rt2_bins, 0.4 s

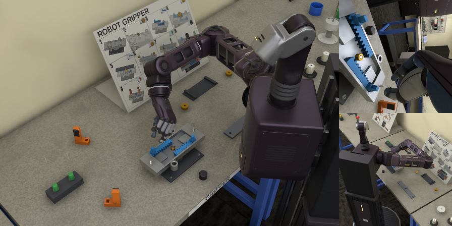R 357 -96 113, 37 49 -79, -75 66 6, 8, tips 13 25 105, 13 54 106, 5 36 62, -9 34 55, -18 33 50. Base. Camera 244 756 1046, 7 -71 -70, -100 -9 0

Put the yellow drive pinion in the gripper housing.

0 128 128 128 128 128 128 230 128 128 128 128 128 128 128 128 128 128 128 128 128 128 128 124 169 89
